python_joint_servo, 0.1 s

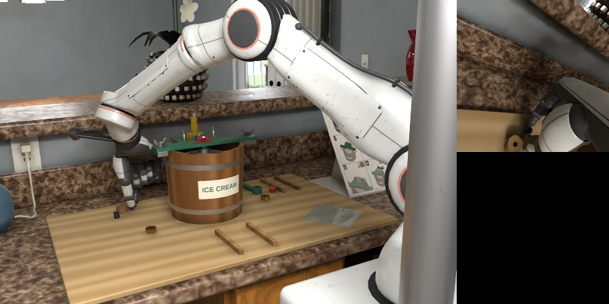R joints -27 48 71 -58 55 68, 784 259 34, 0 0 -100, 87 -49 0, 8, tips 21 45 177, 22 86 178, 9 62 106, -14 57 93, -30 55 84. Torso joints 572. Base. Camera -346 516 430, 88 -42 -24, -44 -90 -3
arm.servo_j([-0.473, 0.836, 1.231, -1.009, 0.968, 1.181])
arm.gripper.move(0.008)
arm.move_thumb(0.021, 0.045, 0.177)
arm.move_index(0.022, 0.086, 0.178)
arm.move_middle(0.009, 0.062, 0.106)
arm.move_ring(-0.014, 0.057, 0.093)
arm.move_little(-0.030, 0.055, 0.084)
torso.move(0.572)
base.move(0.000, 0.000, 0.000)

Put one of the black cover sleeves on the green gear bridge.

arm.servo_j([-0.473, 0.835, 1.232, -1.009, 0.969, 1.182])
arm.move_thumb(0.022, 0.045, 0.177)
arm.move_index(0.022, 0.087, 0.178)
arm.move_little(-0.029, 0.055, 0.084)
